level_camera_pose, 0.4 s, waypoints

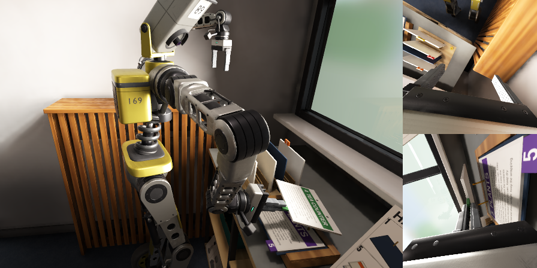R 260 466 555, 96 21 18, -22 98 1, 5. L 93 123 1131, 0 100 0, -42 0 91, 110. Base. Camera 590, 1 39 92, 100 -4 0
R565616389596521518478598501005 L523531533500600500458500591110 B500500500

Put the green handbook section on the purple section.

R552620378592501538499600500000
